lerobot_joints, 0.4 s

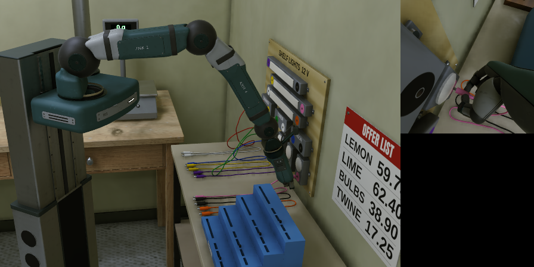R joints -31 75 74 10 101, 609 365 85, 4 71 -70, 47 -63 -62, 1, tips 17 33 107, 19 53 109, 6 46 62. Torso joints 901. Base. Camera 879 -1002 854, -37 83 -41, 91 41 2
{"j1.pos": -31.0, "j2.pos": 74.6, "j3.pos": 73.9, "j4.pos": 10.2, "j5.pos": 101.4, "grip.pos": 1, "thumb_x.pos": 17.0, "thumb_y.pos": 33.4, "thumb_z.pos": 106.9, "index_x.pos": 19.4, "index_y.pos": 53.5, "index_z.pos": 109.1, "middle_x.pos": 6.3, "middle_y.pos": 45.7, "middle_z.pos": 62.2, "t1.pos": 900.7, "forward.pos": 0.0, "left.pos": 0.0, "turn_left.pos": 0.0}

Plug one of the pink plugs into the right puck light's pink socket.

{"j1.pos": -30.8, "j2.pos": 74.1, "j3.pos": 73.8, "j4.pos": 10.7, "j5.pos": 101.1, "grip.pos": 0, "thumb_x.pos": 17.8, "thumb_y.pos": 49.4, "thumb_z.pos": 96.0, "index_x.pos": 24.0, "index_y.pos": 31.5, "index_z.pos": 89.2, "middle_x.pos": 6.3, "middle_y.pos": 45.6, "middle_z.pos": 62.2, "t1.pos": 900.8, "forward.pos": 0.1, "left.pos": 0.0, "turn_left.pos": 0.0}
